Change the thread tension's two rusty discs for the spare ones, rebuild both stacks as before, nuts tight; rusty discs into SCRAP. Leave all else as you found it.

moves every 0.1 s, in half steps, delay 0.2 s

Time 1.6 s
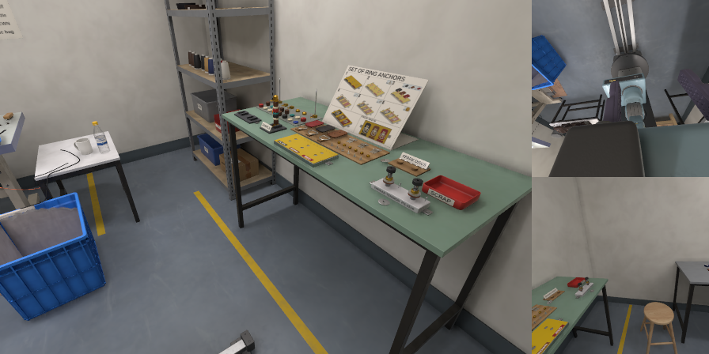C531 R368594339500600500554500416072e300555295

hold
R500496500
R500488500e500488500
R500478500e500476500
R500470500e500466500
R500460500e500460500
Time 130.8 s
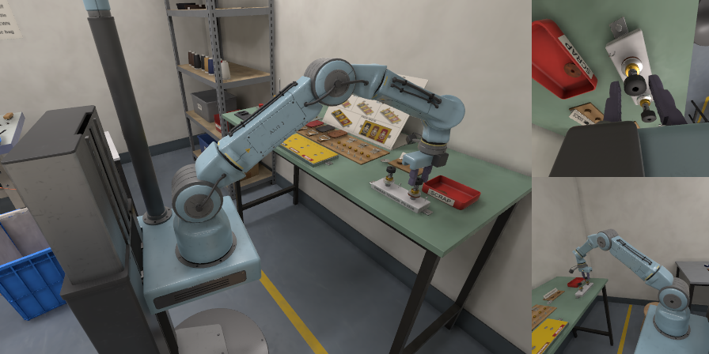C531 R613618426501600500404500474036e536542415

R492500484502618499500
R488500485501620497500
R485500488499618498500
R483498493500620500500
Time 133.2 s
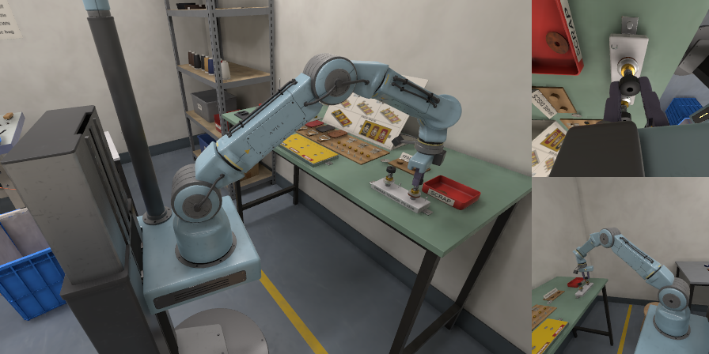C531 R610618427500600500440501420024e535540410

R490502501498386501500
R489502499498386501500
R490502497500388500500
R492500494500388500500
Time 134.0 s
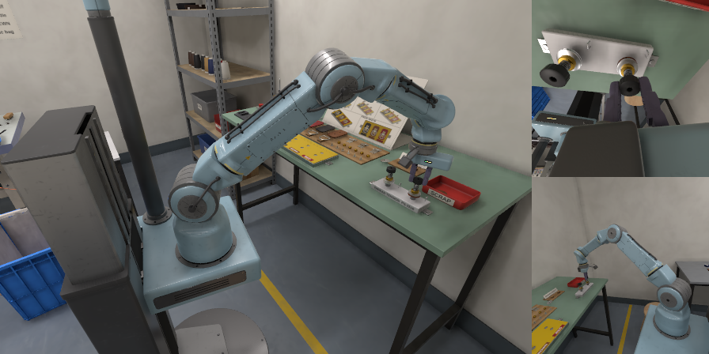C531 R606617426500600500586500449024e535537398

R500500500
hold
R500498500500504500500
R499488498500516500500
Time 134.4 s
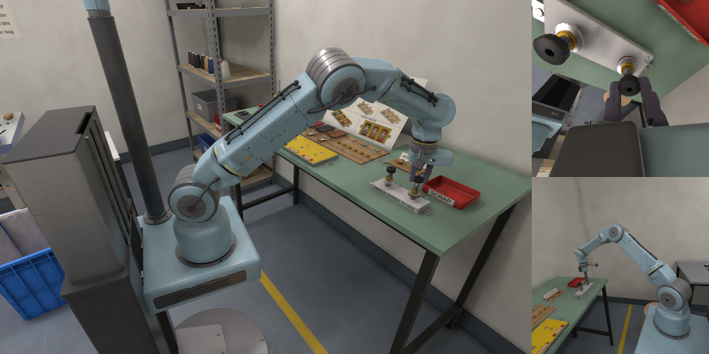C531 R606617425500600500596500471024e535537396

R501480489500526500500
R500484468500532500500
R498496450500532500500
R498506439500532500500
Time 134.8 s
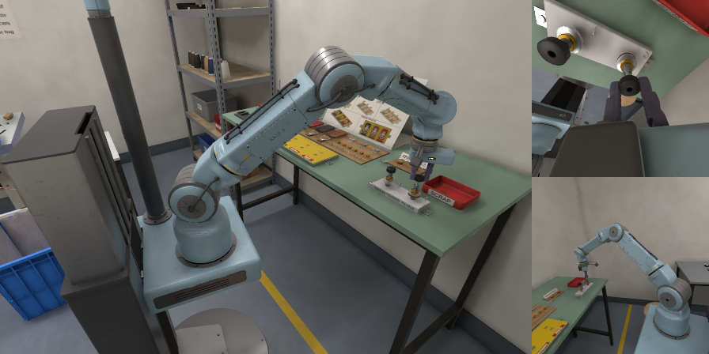C531 R605615425500600500593500464024e534536396

R498520439500530500500
R500548449500530500500
R500572464500532500500e519522481
R500580481500532500500
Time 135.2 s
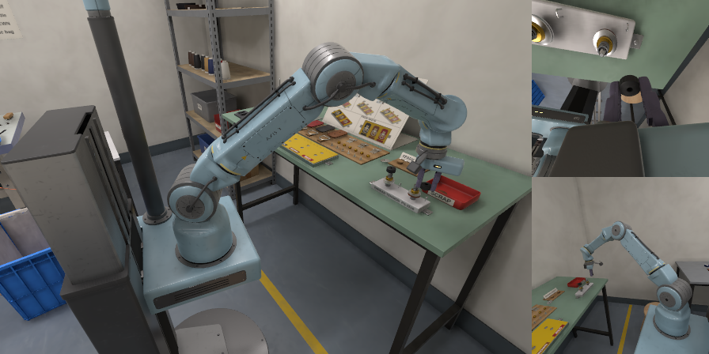C531 R605616413500600500581500441024e532534392

R499572490500530500500
R499552498500530500500
R500538500500528500500
R500520500500516500500
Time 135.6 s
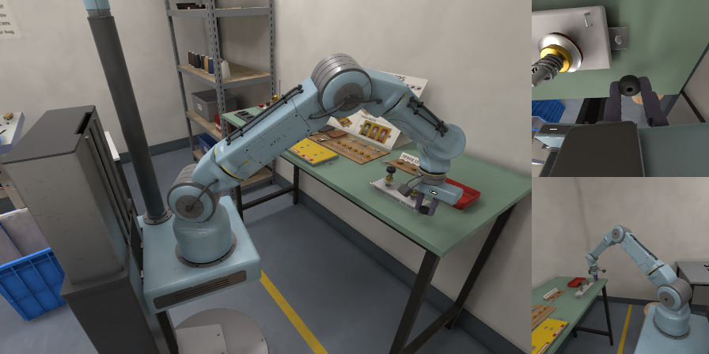C531 R605631407500600500564500424024e537539389

R500510500500504500510
R500504500500500500509
hold
hold
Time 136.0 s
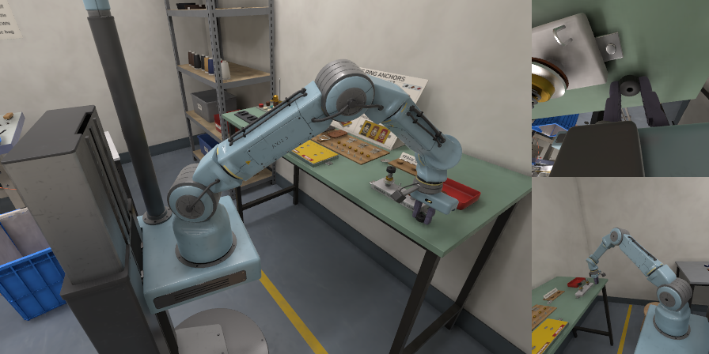C531 R605636407500600500554500416025e538541391

hold
hold
R501482502
R499462504500500500508
R498432507
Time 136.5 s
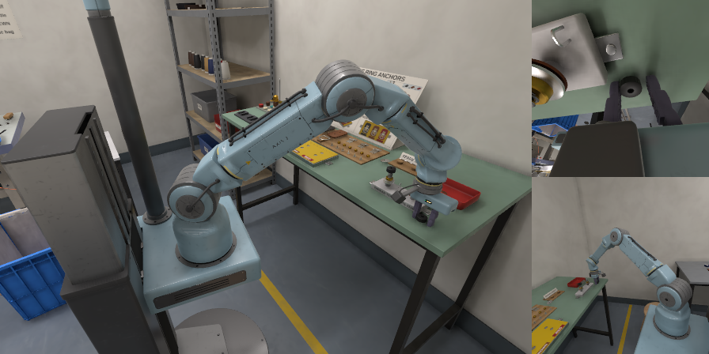C531 R605637407500600500554500416033e539542391

R498412513
R501404534
R504416554
R504450573
